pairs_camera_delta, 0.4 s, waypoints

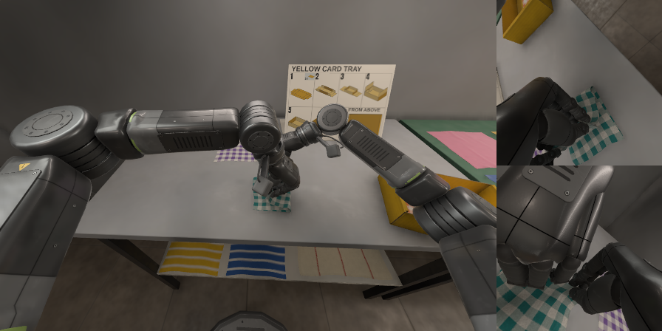R 59 11 519, -27 70 66, -96 -20 -18, 0, tips 15 40 124, 22 51 126, 5 50 125, -12 47 122, -28 49 109. L 67 72 456, -26 54 80, -96 -21 -18, 0, tips 14 -39 125, 22 -50 126, 2 -48 126, -13 -47 121, -27 -49 109. Base. Head 2 34. Camera 1270, -1 -73 -69

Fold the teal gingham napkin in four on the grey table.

R: position x=+0 y=+1 z=+1 rotation rx=+0.2 ry=+0.3 rz=-0.4 thumb thumb_x=+4 thumb_y=+34 thumb_z=-19 index index_x=-3 index_y=-24 index_z=-12 middle middle_x=+0 middle_y=-10 middle_z=-6 ring ring_x=+0 ring_y=+0 ring_z=+0 little little_x=+0 little_y=+1 little_z=+0 | L: position x=+0 y=+1 z=+1 rotation rx=+0.0 ry=+0.1 rz=-0.2 grip=+1 thumb thumb_x=+6 thumb_y=-38 thumb_z=-21 index index_x=-4 index_y=+23 index_z=-12 middle middle_x=+3 middle_y=+12 middle_z=-7 ring ring_x=+0 ring_y=+0 ring_z=+0 little little_x=-1 little_y=-1 little_z=+1 | base forward=+0 left=+0 turn_left=+0.0 | head pan=-0.2 tilt=+0.0
